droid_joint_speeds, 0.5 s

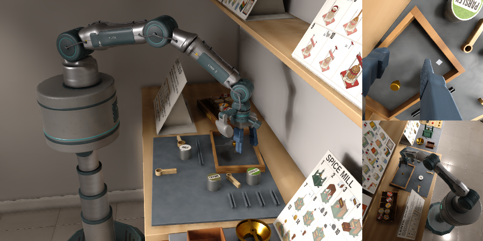R joints 29 74 55 0 52 -145, 666 -343 81, 0 0 -100, -90 -45 0, 62. Torso joints 410. Base. Camera 326 -1624 847, 8 90 -43, 99 -10 -4

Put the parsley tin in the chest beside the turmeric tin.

[-0.01, -0.01, 0.02, -0.01, -0.01, 0.01, 0.31, 0.000, -0.004, -0.238, -0.006]
